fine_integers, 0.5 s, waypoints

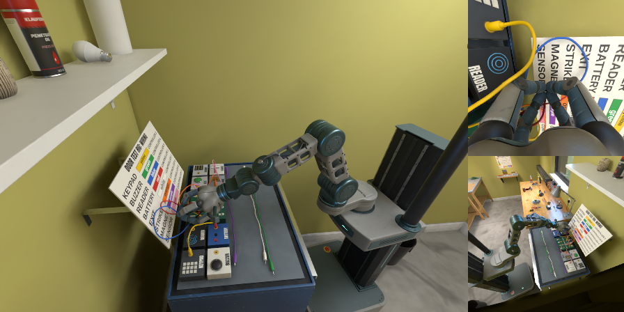R 833 12 1088, 86 -13 -50, 24 -76 61, 6, tips 0 -13 156, 13 0 157, 0 13 157, -13 0 156. Base. Camera 771 561 1676, -19 -81 -55, -97 23 -1
83296,1228,108757,22690,7351,12347,629,0,-1259,15581,1253,0,15670,0,1269,15668,-1308,0,15575,0,0,0

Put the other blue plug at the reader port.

81822,2015,104852,22692,7353,12341,0,0,1239,13784,-2646,0,12373,0,-2630,12370,2390,0,12573,2,0,0
